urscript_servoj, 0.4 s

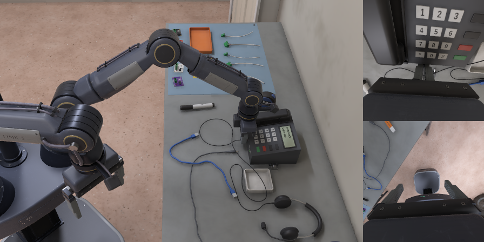R joints -46 35 -11 67 -10 90 38, 445 29 1130, 0 0 -100, 0 -100 0, 110. L joints 46 45 1 60 -17 60 6, 439 623 830, 0 0 -100, 71 -71 0, 5. Torso joints 494. Camera 919 -198 1888, -48 50 -72, 72 69 0
servoj([-0.8047, 0.6170, -0.1862, 1.1684, -0.1714, 1.5772, 0.6585]) # right
rq_move(0) # right
servoj([0.8088, 0.7938, 0.0121, 1.0491, -0.2895, 1.0532, 0.0966]) # left
rq_move(244) # left
set_torso([0.494])

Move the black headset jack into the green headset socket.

servoj([0.8077, 0.7439, 0.0069, 1.1474, -0.2924, 1.0118, 0.1088]) # left
rq_move(255) # left
